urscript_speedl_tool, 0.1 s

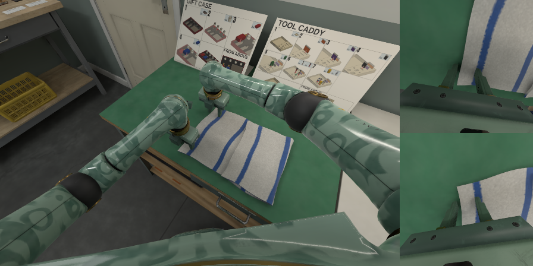R 64 528 470, 12 99 13, 84 -3 -54, 40. L -50 529 310, 11 99 10, 84 -4 -54, 40. Base. Head -8 56. Camera 1344, 0 83 56, 100 0 0

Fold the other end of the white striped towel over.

speedl(in_tool([-0.001, 0.001, 0.005, 0.00, 0.00, 0.00]), a=5) # right
rq_move(170) # right
speedl(in_tool([0.000, 0.000, 0.000, -0.03, 0.00, 0.01]), a=5) # left
rq_move(170) # left
set_base([0.000, 0.000, 0.00])
set_head([0.00, 0.00])
